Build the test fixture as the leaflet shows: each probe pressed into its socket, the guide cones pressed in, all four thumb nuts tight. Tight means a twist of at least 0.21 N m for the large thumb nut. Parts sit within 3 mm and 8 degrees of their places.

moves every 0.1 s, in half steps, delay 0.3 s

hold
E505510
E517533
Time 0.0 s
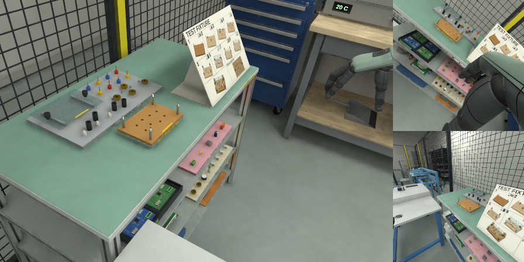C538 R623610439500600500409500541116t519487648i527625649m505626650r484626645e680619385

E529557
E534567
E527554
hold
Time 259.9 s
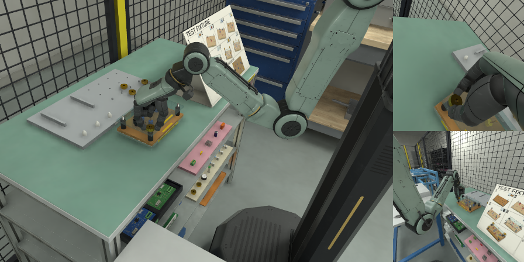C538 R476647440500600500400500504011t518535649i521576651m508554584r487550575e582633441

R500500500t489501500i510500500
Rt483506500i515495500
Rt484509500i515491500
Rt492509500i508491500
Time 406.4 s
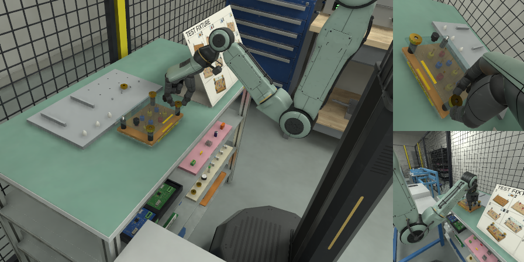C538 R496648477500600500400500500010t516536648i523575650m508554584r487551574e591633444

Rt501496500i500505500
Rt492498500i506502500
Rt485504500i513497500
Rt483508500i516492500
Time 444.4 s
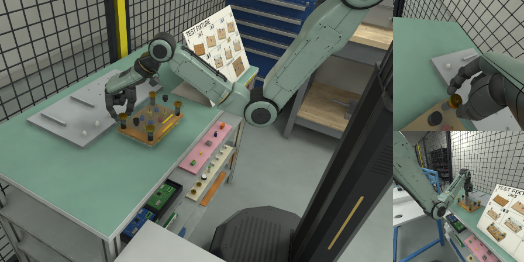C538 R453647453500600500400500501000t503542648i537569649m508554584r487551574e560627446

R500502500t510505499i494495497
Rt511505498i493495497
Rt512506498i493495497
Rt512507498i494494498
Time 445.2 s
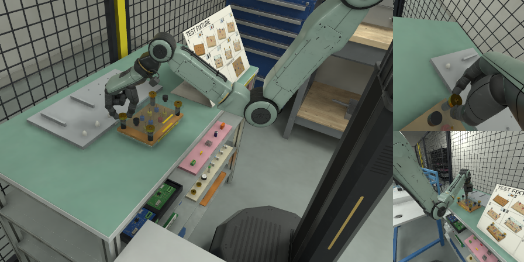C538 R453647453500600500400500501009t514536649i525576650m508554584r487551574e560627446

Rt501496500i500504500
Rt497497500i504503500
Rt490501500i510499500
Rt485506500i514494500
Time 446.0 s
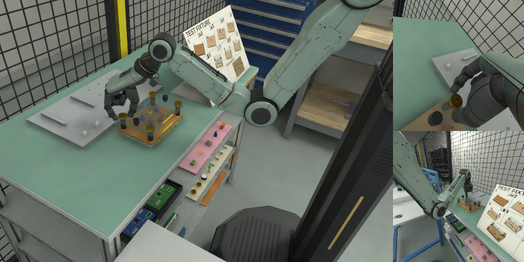C538 R453648453500600500400500501011t506535649i534576650m508554584r487551574e560627446

Rt508508499i495491498
Rt508505500i496495499
Rt509504500i496496498
Rt510503499i495496497
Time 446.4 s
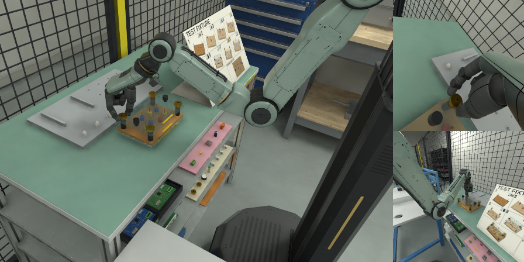C538 R453648453500600500400500501000t503544649i536568649m508554584r487551574e560627446

Rt511504498i494496497
Rt511504498i493496497
Rt512505498i493495498
Rt511507498i493494498
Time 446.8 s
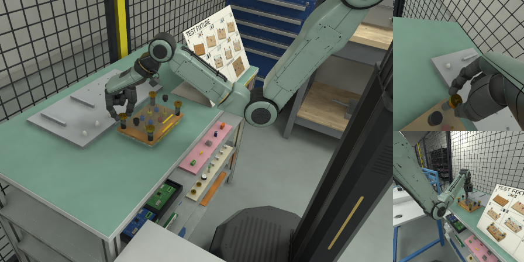C538 R453648453500600500400500501003t507541649i533571650m508554584r487551574e560627446

Rt510508498i495493498
Rt508509498
Rt503498500i498502500
Rt502496500i500505500
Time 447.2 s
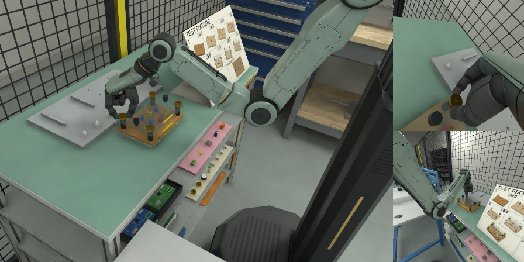C538 R453648453500600500400500501010t515536649i523575650m508554584r487551574e560627446

Rt499496500i501504500
Rt493499500i507501500
Rt487504500i513496500
Rt485508500i515492500
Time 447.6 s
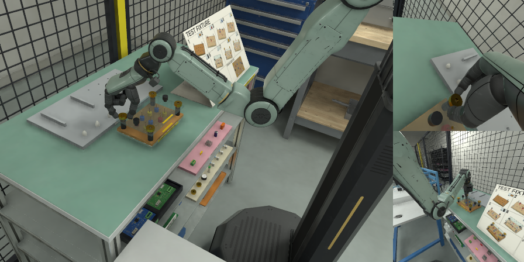C538 R453647453500600500400500501015t519533649i521579650m508554584r487551574e560627446

Rt489509499i510492499
Rt497509499i502492499
Rt505509499i496491498
Rt508509499i494491498
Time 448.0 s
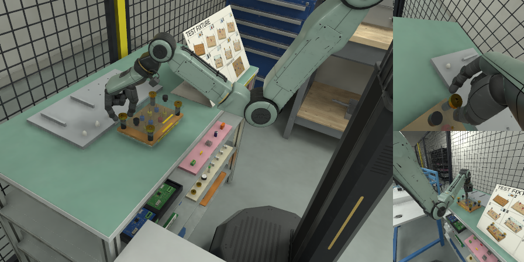C538 R453647453500600500400500501008t504537649i537574650m508554584r487551574e560627446

Rt508505500i495494498
Rt508505500i496495498
Rt509504500i495495498
Rt511504499i495496498
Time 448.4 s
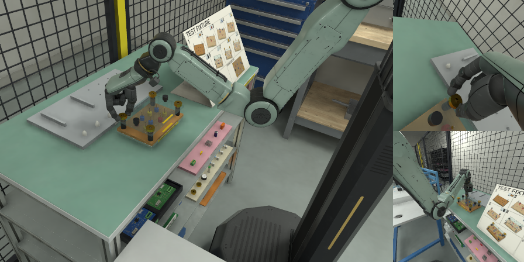C538 R453647453500600500400500501000t504543648i535569649m508554584r487551574e560627446

Rt512504499i494496498
Rt512505498i493495497
Rt512506498i493494497
Rt512508498i494493498
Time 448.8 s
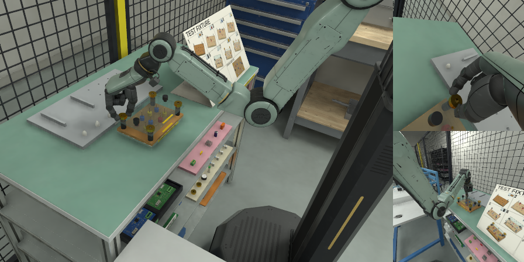C538 R453647453500600500400500501004t507540649i532572650m508554584r487551574e560627446

Ri496492498
Rt504500500i497501500
Rt502497499i499503499
Rt501496499i501504499
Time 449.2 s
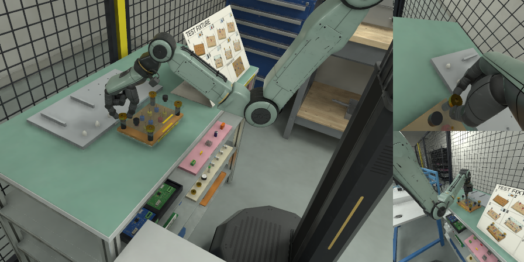C538 R453648453500600500400500501011t516535649i523576650m508554584r487551574e560627446

Rt495498500i505502500
R500500500t488502500i511498500
Rt484507500i514494500
Rt487509500i513492500
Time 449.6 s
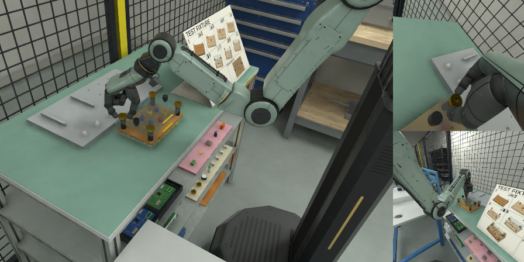C538 R453648453500600500400500501016t519532648i522580649m508554584r487551574e560627446

Rt495509500i506492500
Rt503509500i499491499
Rt508509499i494490498
Rt509506500
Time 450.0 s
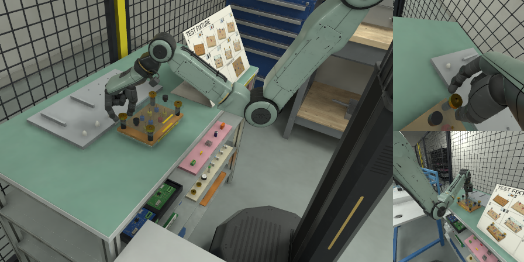C538 R453648453500600500400500501006t501539649i538573650m508554584r487551574e560627446

Ri495494498
Rt509505500i495495498
Rt510504499i494496498
Rt511504498i493496497
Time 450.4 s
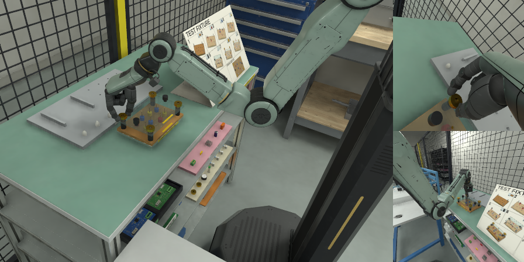C538 R453648453500600500400500501000t504542649i536569650m508554584r487551574e560627446

Rt512505498i493495497
Rt512506498i493494497
Rt512508498i494493498
Rt511509498i496492498
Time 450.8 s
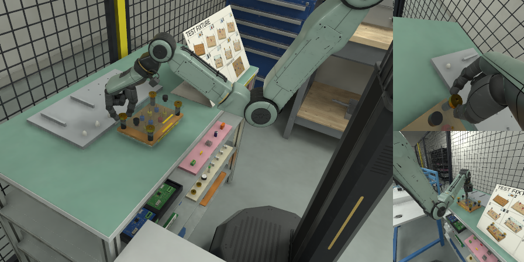C538 R453648453500600500400500501006t508538649i530573650m508554584r487551574e560627446

Rt505500500i497500500
Rt503498499i499502499
Rt501496499i500504499
Rt498497499i503503499
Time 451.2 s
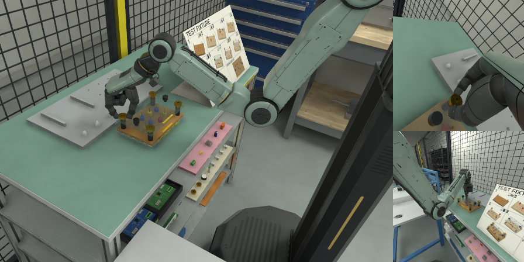C538 R453648453500600500400500501011t518535649i522576650m508554584r487551574e560627446

Rt491500500i508500500
Rt485505500i513495500
Rt485509500i514492500
Rt491509500i509492500
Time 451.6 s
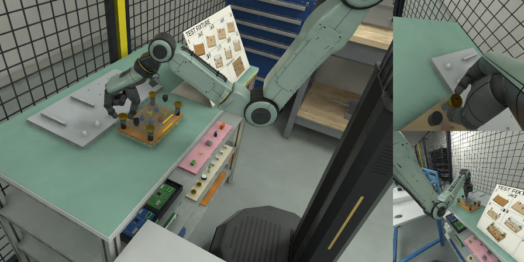C538 R453648453500600500400500501016t518532648i523580649m508554584r487551574e560627446

Rt499509500i501492499
Rt506509500i495491499
Rt508509499i494491498
Rt508505500i495494499
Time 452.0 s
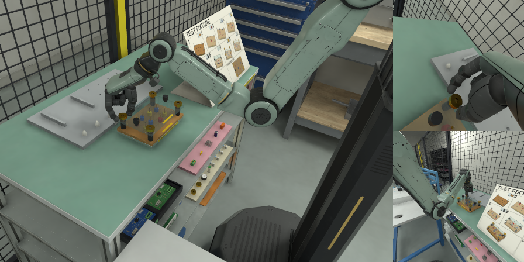C538 R453648453500600500400500501004t501540648i539572649m508554584r487551574e560627446

Rt509505500i496495498
Rt509504499i495495497
Rt511504499i495496497
Rt512504498i493495497
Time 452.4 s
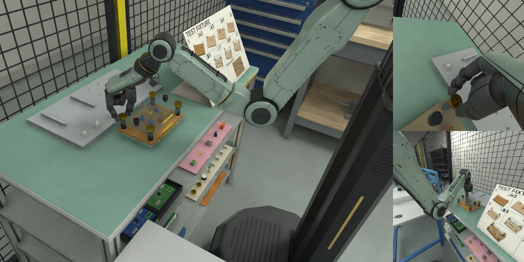C538 R453647453500600500400500501000t504542649i535569650m508554584r487551574e560627446

Rt513505498i493495497
Rt512507498i493494498
Rt511508498i495493498
Ri497492498
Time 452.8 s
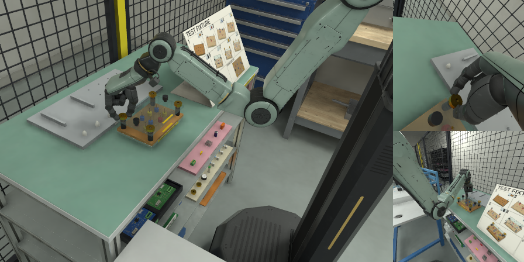C538 R453648453500600500400500501007t509538649i529574650m508554584r487551574e560627446

Rt504499500i498501500
R500500500t501496500i499504500
Ri501504500
Rt494499500i506502500
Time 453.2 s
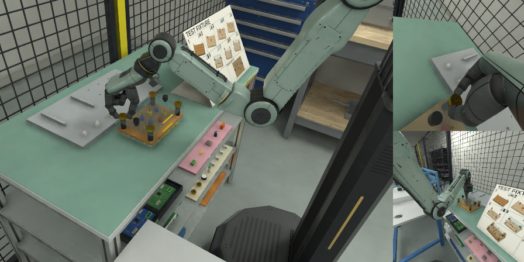C538 R453648453500600500400500501011t518535649i522577650m508554584r487551574e560627446

Rt488503500i512497500
Rt484507500i514493500
Rt488509499i511491499
Rt496509499i504492499
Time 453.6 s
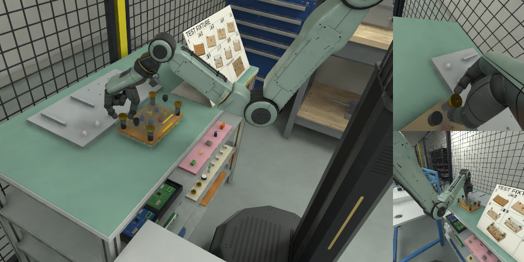C538 R453648453500600500400500501016t515532649i525580650m508554584r487551574e560627446

Rt504509499i498491498
Rt507509499i494491498
Rt508506500i495494499
Rt508505500
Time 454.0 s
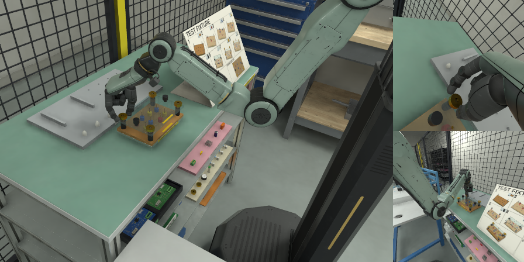C538 R453648453500600500400500501001t502542648i538570649m508554584r487551574e560627446

Rt509505500i496495498
Rt510504499i494495497
Rt511504498i493496497
Rt513505498i493495497
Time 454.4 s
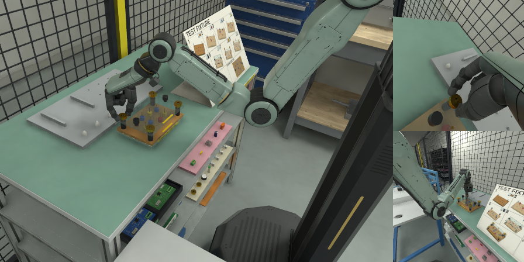C538 R453647453500600500400500501000t504542649i535569650m508554584r487551574e560627446

Rt513506498i493494497
Rt512508498i494493498
Rt510509498i496492498
Rt504500500i497500500
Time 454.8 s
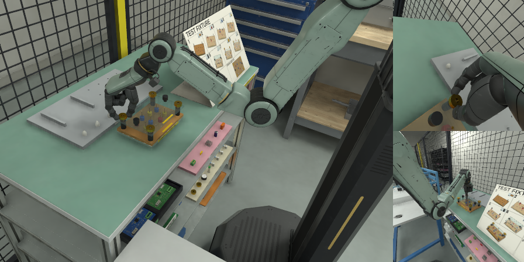C538 R453648453500600500400500501008t511537648i528574650m508554584r487551574e560627446

Rt502497500i499503500
Rt501496500i500504500
Rt497498499i504503499
Rt490501500i510499500
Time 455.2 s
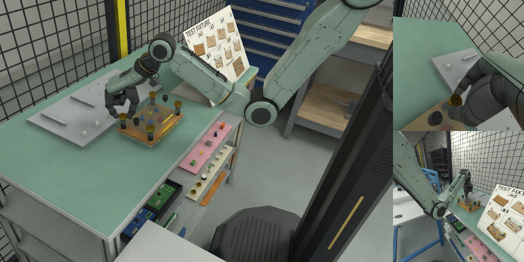C538 R453648453500600500400500501012t518535649i521577650m508554584r487551574e560627446

Rt485506500i514494500
Rt485509500i513492500
Rt493509499i507492499
Rt501509500i499492499
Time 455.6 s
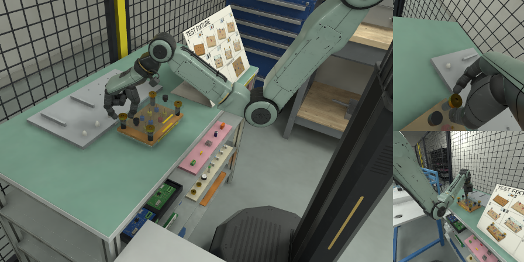C538 R453648453500600500400500501015t512533649i529579650m508554584r487551574e560627446

Rt507509499i495491498
Rt508509499i495491498
Rt508505500i496494499
Rt508504500i495495498
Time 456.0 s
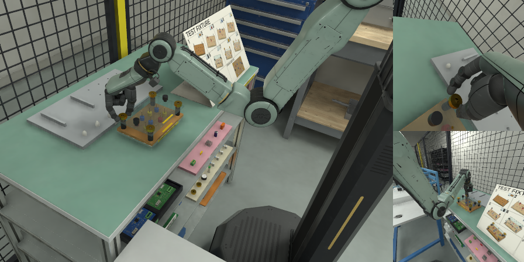C538 R453648453500600500400500501000t503543649i537569649m508554584r487551574e560627446

Rt509504499i494496497
R500502500t511504499i494496497
Rt512505498i493495497
Rt513506498i493495498
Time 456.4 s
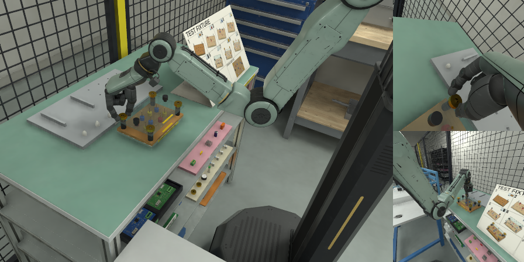C538 R453648453500600500400500501001t504542649i534570650m508554584r487551574e560627446

Rt513507498i494493498
Rt512508498i496492498
Ri497491498
Rt503499499i498501499
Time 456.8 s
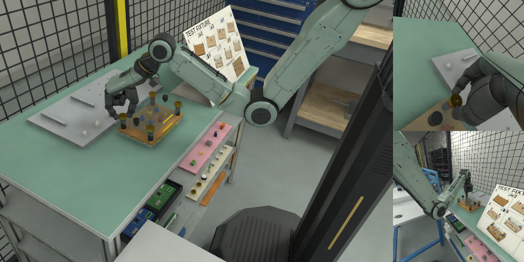C538 R452648453500600500400500501010t512536649i526576650m508554584r487551574e560627446

Rt501496499i500504499
Rt498496500i502504500
Rt493499500i508501500
Rt487504500i513496500
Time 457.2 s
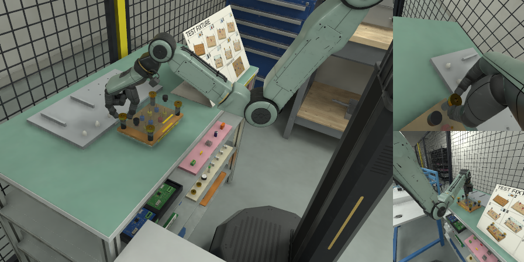C538 R453648453500600500400500501012t519535649i521577650m508554584r487551574e560627446

Rt484508500i514492500
Rt489509500i509492500
Rt498509500i502492499
Rt505510499i496491498
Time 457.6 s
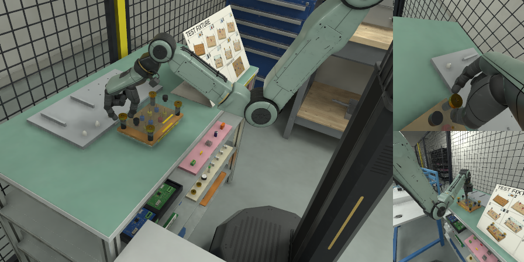C538 R453648453500600500400500501013t509534648i532577650m508554584r487551574e560627446

Rt508509499i494491498
Rt508505500i496494499
Rt508504500i496495498
Rt509504500i496496498
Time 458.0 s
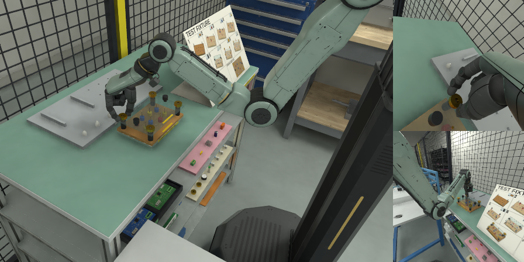C538 R453648453500600500400500501000t503543648i536568649m508554584r487551574e560627446

Rt510504499i494496498
Rt511505498i494496497
Rt511505498i493495497
Rt511506498i493494498
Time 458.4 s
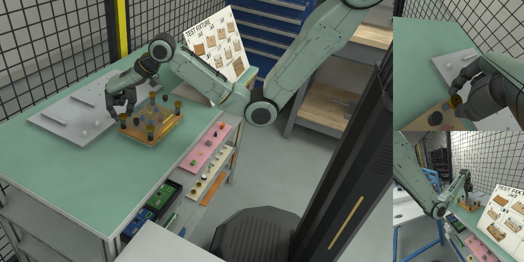C538 R453648453500600500400500501003t506541649i533571650m508554584r487551574e560627446

Rt511507498i494493498
Rt510508498
Rt504499500i498501500
Rt502496500i499504500
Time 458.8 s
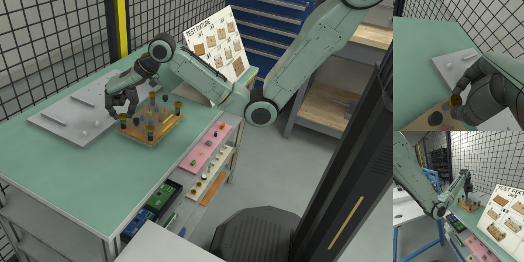C538 R452648453500600500400500501009t514536649i524575650m508554584r487551574e560627446

Ri500505500
Rt496498499i505503499
Rt488502500i511499500
Rt484507500i515494500
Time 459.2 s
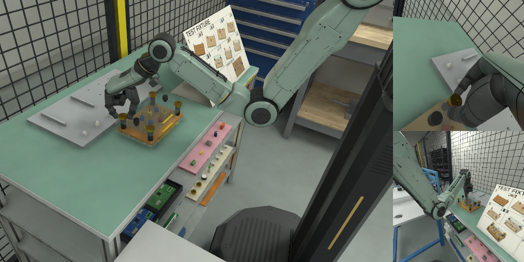C538 R453648453500600500400500501014t519533649i521578650m508554584r487551574e560627446

Rt486509500i512491500
Rt494509499i505491499
Rt503509499i498491498
Rt508509499i495491498
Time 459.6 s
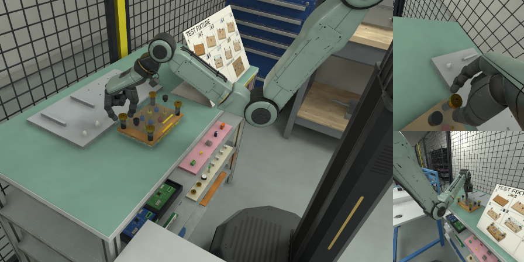C538 R453648453500600500400500501010t505536649i535576650m508554584r487551574e560627446

Rt509506500i495494499
Rt508505500
Rt509504500i496495498
Rt510504499i495496497
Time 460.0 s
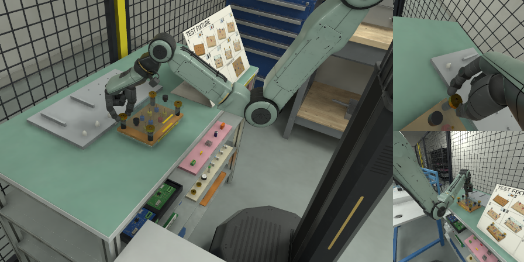C538 R453648453500600500400500501000t504543648i536568649m508554584r487551574e560627446

Rt511504499i494496498
Rt512504499i493496498
Rt512506498i493495498
Rt512507498i494494498
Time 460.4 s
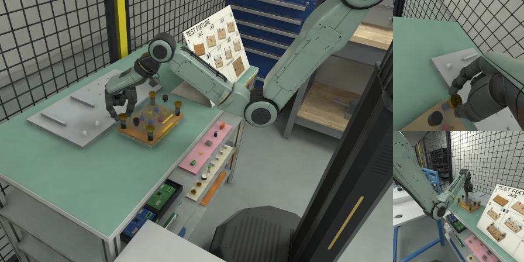C538 R453648453500600500400500501003t506540649i532571650m508554584r487551574e560627446

Rt511508497i495492497
Rt505500500i496500500
Rt503498500i498503500
Rt501496500i500504500
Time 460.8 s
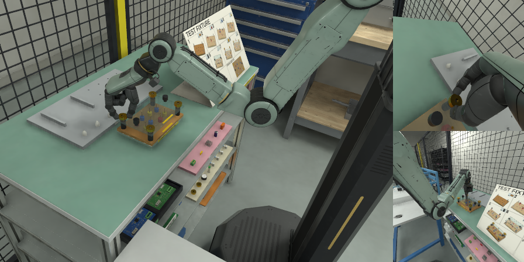C538 R452648453500600500400500501010t515536649i524576650m508554584r487551574e560627446

Rt498497499i503503499
Rt492500500i509500500
Rt486505500i514496500
Rt485509500i514492500
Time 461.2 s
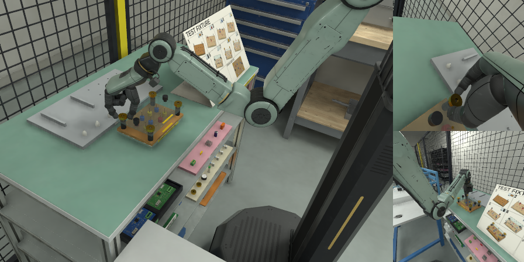C538 R453648453500600500400500501015t519532649i521579650m508554584r487551574e560627446

Rt491509499i508492499
Rt499509500i500492499
Rt506509499i496491498
Rt508509499i495491498
